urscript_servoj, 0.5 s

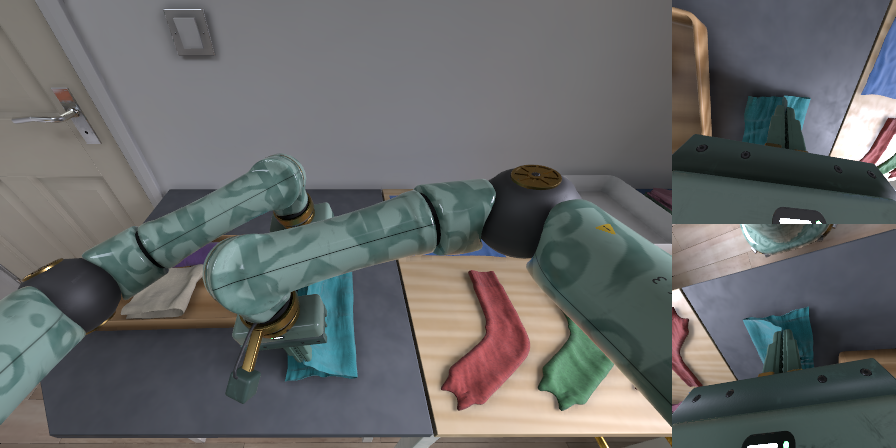R joints 101 -4 -100 99 125 -112 138, 371 51 71, 1 -20 -98, -2 98 -20, 2. L joints 77 19 -65 85 95 -103 -90, 583 36 71, 17 -25 -95, -3 -97 25, 2. Torso joints 240. Base. Head 0 42. Camera 193 0 500, 74 0 -67, 0 -100 0
servoj([1.7569, -0.0713, -1.7440, 1.7248, 2.1856, -1.9549, 2.4167]) # right
rq_move(251) # right
servoj([1.3389, 0.3249, -1.1327, 1.4887, 1.6635, -1.7924, -1.5728]) # left
rq_move(251) # left
set_torso([0.240])
set_base([0.000, 0.000, 0.0000])
set_head([-0.0016, 0.7331])

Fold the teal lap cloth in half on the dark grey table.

servoj([1.8455, 0.0025, -1.7358, 1.8209, 2.2979, -2.0061, 2.4522]) # right
rq_move(255) # right
servoj([1.4063, 0.2374, -1.1283, 1.4092, 1.7451, -1.8282, -1.5391]) # left
rq_move(255) # left
set_base([0.000, 0.000, 0.0003])
